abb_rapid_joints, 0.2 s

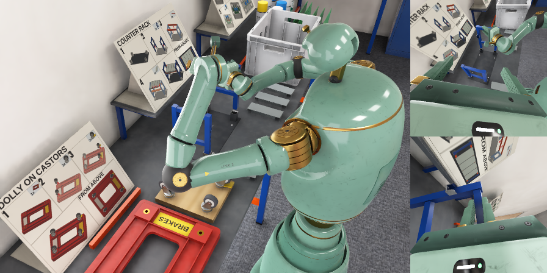R joints 76 25 -84 106 23 -125 -139, 622 -143 276, 93 -36 1, 0 1 100, 18. L joints 77 52 -15 131 -119 109 -36, 413 182 461, 54 -65 -54, -84 -43 -33, 110. Torso joints 305. Base. Camera -228 993 1074, 48 -60 -64, -77 -63 1
T_ROB_R: MoveAbsJ [76.3,25.0,-84.1,105.9,22.8,-125.0,-138.6], vmax, fine, tool0;
T_ROB_R: g_MoveTo 17.6;
T_ROB_L: MoveAbsJ [77.4,52.4,-14.7,130.7,-119.0,108.5,-35.6], vmax, fine, tool0;
T_ROB_L: g_MoveTo 110.0;
Set_torso [305.4];
Set_base [0.0,0.0,0.0];

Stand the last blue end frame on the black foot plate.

T_ROB_R: MoveAbsJ [75.8,25.0,-84.3,105.3,22.6,-124.3,-138.1], vmax, fine, tool0;
T_ROB_R: g_MoveTo 0.0;
T_ROB_L: MoveAbsJ [77.3,52.4,-14.6,130.7,-119.0,108.5,-35.6], vmax, fine, tool0;
Set_base [0.0,-0.3,0.0];
